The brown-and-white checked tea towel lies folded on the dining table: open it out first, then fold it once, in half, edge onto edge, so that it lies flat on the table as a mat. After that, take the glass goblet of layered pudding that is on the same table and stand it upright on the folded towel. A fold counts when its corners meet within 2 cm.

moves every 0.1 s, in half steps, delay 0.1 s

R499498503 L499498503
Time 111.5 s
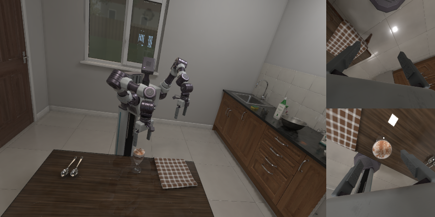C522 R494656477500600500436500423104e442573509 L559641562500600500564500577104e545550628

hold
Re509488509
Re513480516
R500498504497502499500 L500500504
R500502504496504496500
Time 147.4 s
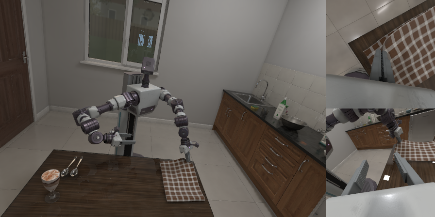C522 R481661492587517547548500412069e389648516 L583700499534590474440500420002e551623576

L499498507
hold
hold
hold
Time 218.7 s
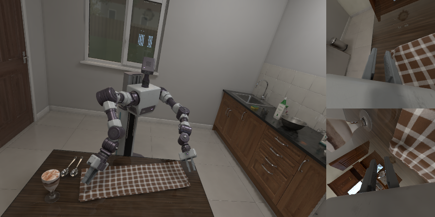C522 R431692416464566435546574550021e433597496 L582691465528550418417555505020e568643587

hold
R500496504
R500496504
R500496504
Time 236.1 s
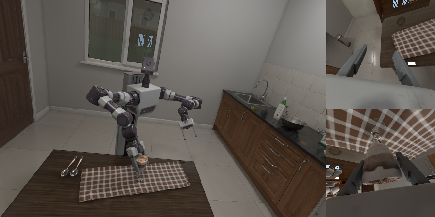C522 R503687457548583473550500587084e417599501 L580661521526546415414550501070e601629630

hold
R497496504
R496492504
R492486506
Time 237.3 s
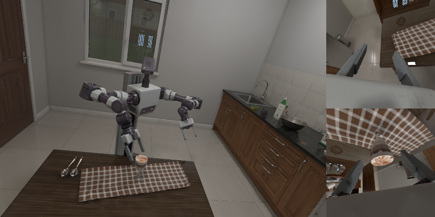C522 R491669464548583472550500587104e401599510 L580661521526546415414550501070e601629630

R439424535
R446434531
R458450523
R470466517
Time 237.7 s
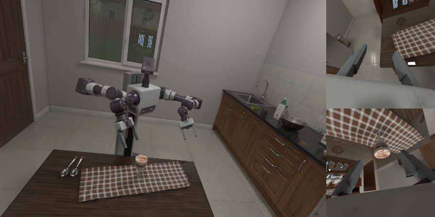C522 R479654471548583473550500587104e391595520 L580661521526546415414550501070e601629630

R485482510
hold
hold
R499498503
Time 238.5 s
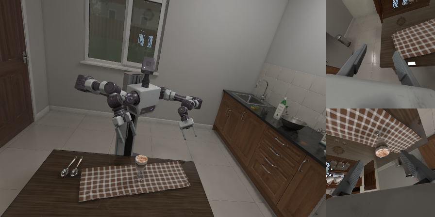C522 R476650473548584473550500587104e388593524 L580661521526546415414550501070e601629630

hold
hold
hold
hold
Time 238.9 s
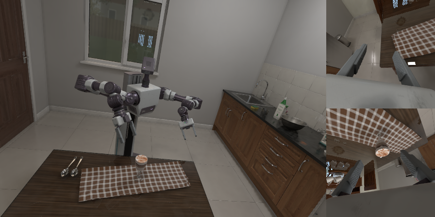C522 R476650473548584473550500587104e388593524 L580661521526546415414550501070e601629630

done
